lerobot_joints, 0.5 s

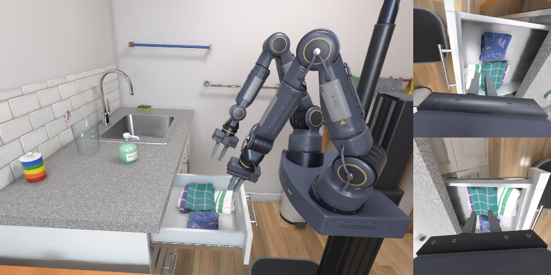R joints -19 31 -20 124 0 5 -91, 451 -155 957, 37 17 -91, -93 1 -38, 26. L joints -41 39 -22 129 -71 2 0, 390 53 940, 31 -18 -93, 95 -1 32, 12. Torso joints 593. Base. Camera 484 789 1451, 1 -92 -39, -100 -3 3
{"right_j1.pos": -18.9, "right_j2.pos": 31.2, "right_j3.pos": -19.5, "right_j4.pos": 123.9, "right_j5.pos": -0.3, "right_j6.pos": 4.9, "right_j7.pos": -91.2, "right_grip.pos": 23, "left_j1.pos": -41.0, "left_j2.pos": 39.3, "left_j3.pos": -22.2, "left_j4.pos": 129.1, "left_j5.pos": -70.6, "left_j6.pos": 2.0, "left_j7.pos": 0.2, "left_grip.pos": 11, "t1.pos": 592.9, "forward.pos": 0.0, "left.pos": 0.0, "turn_left.pos": 0.0}

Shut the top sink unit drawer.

{"right_j1.pos": -18.9, "right_j2.pos": 31.2, "right_j3.pos": -19.5, "right_j4.pos": 123.9, "right_j5.pos": -0.3, "right_j6.pos": 4.9, "right_j7.pos": -91.2, "right_grip.pos": 23, "left_j1.pos": -50.4, "left_j2.pos": 42.5, "left_j3.pos": -41.8, "left_j4.pos": 140.3, "left_j5.pos": -65.8, "left_j6.pos": -14.1, "left_j7.pos": -8.4, "left_grip.pos": 1, "t1.pos": 592.9, "forward.pos": 0.0, "left.pos": 0.0, "turn_left.pos": 0.0}
